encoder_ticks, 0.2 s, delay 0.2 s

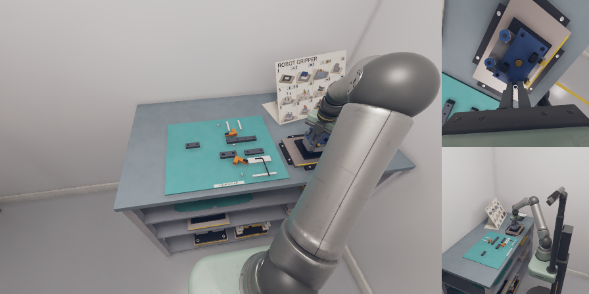R joints 40 31 5 96 -3 53 19, 475 -318 100, 0 0 -100, -79 -61 0, 9. Torso joints 531. Base. Head -9 49. Camera 9 138 660, 65 -10 -75, -15 -99 0
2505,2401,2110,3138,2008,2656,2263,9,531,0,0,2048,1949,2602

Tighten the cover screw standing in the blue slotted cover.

2417,2401,1991,3140,2087,2652,2773,0,531,0,0,2048,1948,2602
